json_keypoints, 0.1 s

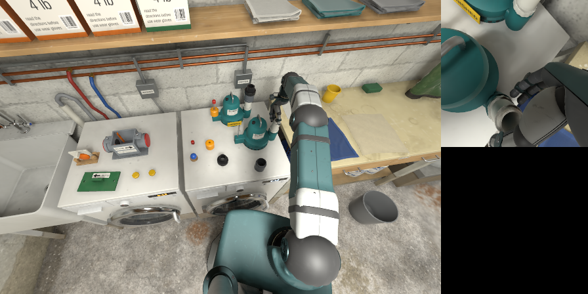R 694 59 144, -55 -25 -80, 73 33 -60, 61, tips 15 8 125, 21 85 125, 4 84 125. Base. Head 15 58. Camera 7 191 879, 51 14 -85, 26 -97 0
{"arm": {"points": [759.6, 88.8, 240.3, 664.3, 45.3, 169.0, 723.4, 72.2, 120.0], "thumb": [15.2, 8.4, 124.7], "index": [21.3, 85.0, 125.5], "middle": [4.0, 84.4, 125.1]}, "base": [0.0, 0.0, 0.000], "head": [0.262, 1.012]}

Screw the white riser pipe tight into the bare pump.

{"arm": {"points": [749.3, 104.5, 239.9, 668.1, 39.9, 167.9, 717.3, 79.0, 120.4], "thumb": [15.2, 11.4, 124.7], "index": [21.3, 81.4, 125.5], "middle": [4.0, 81.0, 125.1]}, "head": [0.260, 1.010]}
